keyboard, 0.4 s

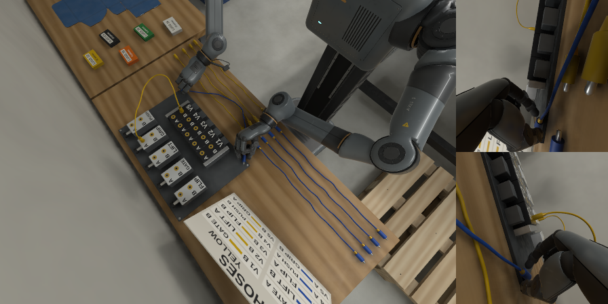R -218 728 550, -61 79 -1, -39 -31 -87, 9, tips 16 28 124, 25 64 125, 6 44 75, -13 40 66. L 28 727 245, -13 66 -74, 92 35 15, 8, tips 17 -29 123, 25 -64 125, 6 -44 75, -13 -40 67. Base. Camera 754, -4 94 34, 100 5 0

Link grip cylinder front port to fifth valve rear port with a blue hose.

R> d3 f3 s1 i2 e1 j8 x1 L> f2
